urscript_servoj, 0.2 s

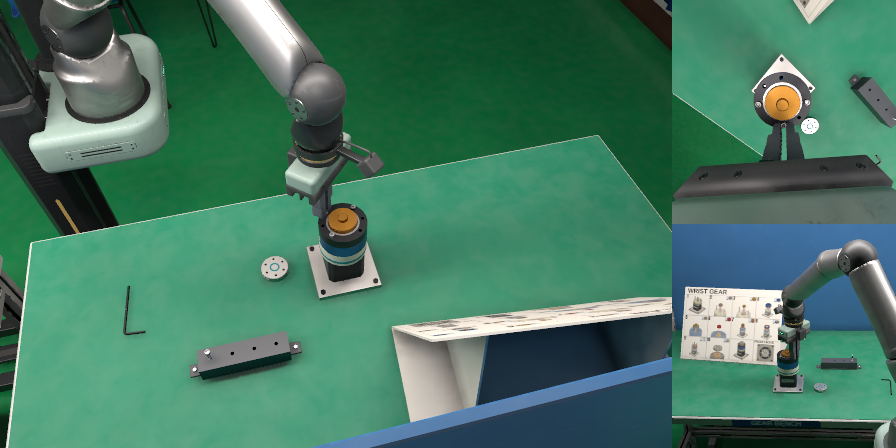R joints 48 33 -3 97 2 50 -9, 386 -411 147, 0 0 -100, -67 -74 0, 6. Torso joints 522. Camera 290 -962 827, 13 60 -79, 97 -23 -2
servoj([0.8334, 0.5706, -0.0505, 1.6938, 0.0352, 0.8802, -0.1590])
rq_move(241)
set_torso([0.522])

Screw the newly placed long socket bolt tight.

servoj([0.7897, 0.5727, -0.1080, 1.6932, 0.0766, 0.8819, 0.0455])
rq_move(255)
